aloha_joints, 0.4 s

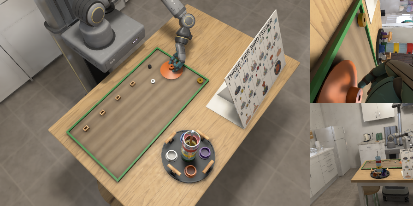R joints -91 75 -54 98 12 57 59, 368 152 42, -33 -55 -76, 86 -51 0, 22, tips 13 15 104, 13 64 105, 5 36 62. Torso joints 558. Base. Camera 811 -401 1001, -35 32 -88, 76 65 -7
[-1.586, 1.314, -0.935, 1.705, 0.214, 0.992, 1.036, 0.28, 0.013, 0.015, 0.104, 0.013, 0.064, 0.105, 0.005, 0.036, 0.062, 0.558, 0.000, 0.000, 0.000]

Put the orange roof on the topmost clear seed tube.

[-1.586, 1.314, -0.935, 1.706, 0.215, 0.991, 1.036, 0.17, 0.013, 0.022, 0.104, 0.013, 0.058, 0.105, 0.005, 0.036, 0.062, 0.558, 0.000, 0.000, 0.000]
